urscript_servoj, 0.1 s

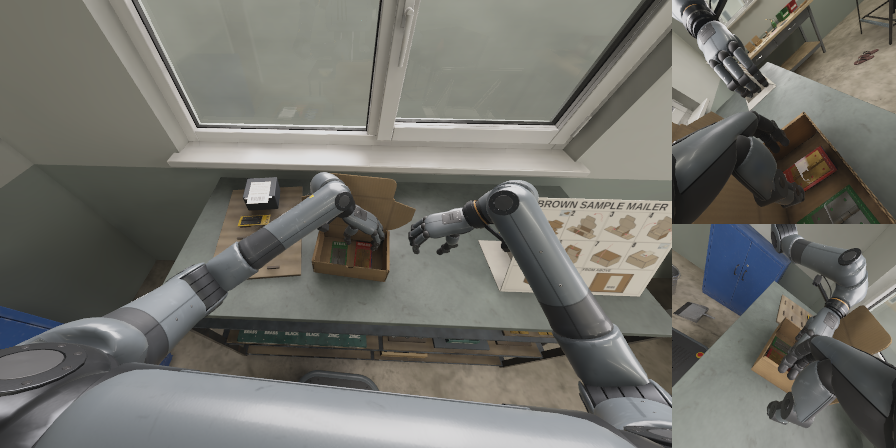R joints 9 42 -7 119 78 -91 -49, 464 -214 1029, 0 0 -100, 10 99 0, 44, tips 17 17 123, 26 77 125, 6 77 125, -15 77 121. L joints 34 21 -41 95 63 -76 -41, 508 -39 968, 0 0 -100, 6 100 0, 60, tips 17 -7 124, 27 -83 125, 6 -83 125, -16 -82 120. Torso joints 796. Base. Head 5 52. Camera 124 6 1544, 61 5 -79, 9 -100 0
servoj([0.1549, 0.7391, -0.1247, 2.0725, 1.3545, -1.5837, -0.8476]) # right
rq_move(138) # right
set_thumb([0.017, 0.017, 0.123]) # right
set_index([0.026, 0.077, 0.125]) # right
set_middle([0.006, 0.077, 0.125]) # right
set_ring([-0.015, 0.077, 0.121]) # right
servoj([0.5937, 0.3679, -0.7179, 1.6654, 1.1076, -1.3268, -0.7233]) # left
rq_move(97) # left
set_thumb([0.017, -0.007, 0.124]) # left
set_index([0.027, -0.083, 0.125]) # left
set_middle([0.006, -0.083, 0.125]) # left
set_ring([-0.016, -0.082, 0.120]) # left
set_torso([0.796])
set_base([0.000, 0.000, 0.0000])
set_head([0.0885, 0.9070])

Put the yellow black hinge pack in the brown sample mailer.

servoj([0.1558, 0.7387, -0.1268, 2.0749, 1.3522, -1.5836, -0.8445]) # right
set_thumb([0.017, 0.016, 0.123]) # right
set_index([0.026, 0.077, 0.124]) # right
set_middle([0.006, 0.077, 0.124]) # right
set_ring([-0.016, 0.077, 0.121]) # right
servoj([0.5448, 0.4763, -0.6376, 1.7431, 1.1864, -1.3787, -0.7753]) # left
rq_move(91) # left
set_thumb([0.017, -0.008, 0.124]) # left
set_index([0.027, -0.085, 0.125]) # left
set_middle([0.006, -0.086, 0.125]) # left
set_ring([-0.016, -0.085, 0.120]) # left
set_base([0.000, 0.000, -0.0001])
